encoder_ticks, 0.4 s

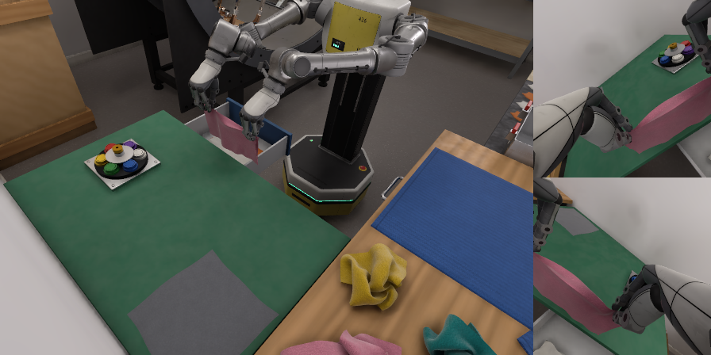R joints 73 24 -40 67 38 -83 41, 850 -108 986, 2 1 -100, 100 3 2, 0, tips 16 36 134, 25 49 134, 7 49 135, -11 46 60. L joints 93 35 -77 46 -102 60 -147, 851 93 986, 2 0 -100, -100 4 -2, 0, tips 16 -38 135, 26 -52 135, 6 -53 136, -11 -46 60. Torso joints 629. Base. Camera 1430 606 1593, -56 -42 -71, -65 76 6
2880,2325,1598,2815,2480,1105,2517,0,16,36,134,25,49,134,7,49,135,-11,46,60,3104,2443,1170,2574,886,2728,373,0,16,-38,135,26,-52,135,6,-53,136,-11,-46,60,629,0,0,2048

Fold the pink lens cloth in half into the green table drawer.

2880,2325,1598,2813,2481,1106,2516,0,17,49,130,23,44,132,6,44,132,-11,46,60,3104,2442,1170,2571,887,2729,371,1,18,-55,129,24,-45,132,6,-46,132,-11,-46,61,629,-16,-3,2049
